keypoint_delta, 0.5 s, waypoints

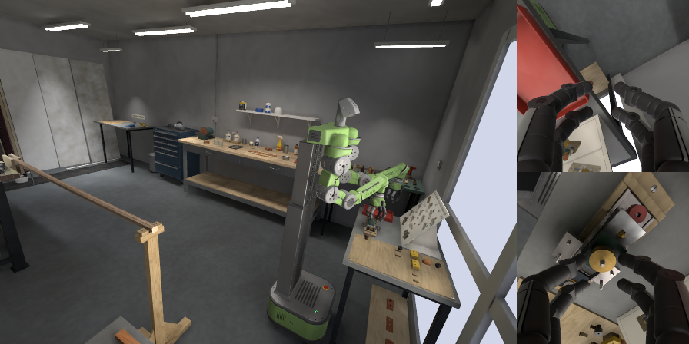R 831 704 1328, 2 99 -14, 98 1 21, 37, tips 18 -27 147, 18 27 146, -18 27 147, -18 -27 146. L 1081 669 1581, 0 100 0, 89 1 46, 26, tips 18 21 146, 18 -21 147, -18 -21 147, -18 21 147. Base. Camera 766, 3 32 95, 100 -8 0

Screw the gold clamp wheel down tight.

R499501499569500478484499575t500500500i500500500m500500499r500500500 L500500500496500498504500502t500500500i500500500m500500500r500500500 B500500500
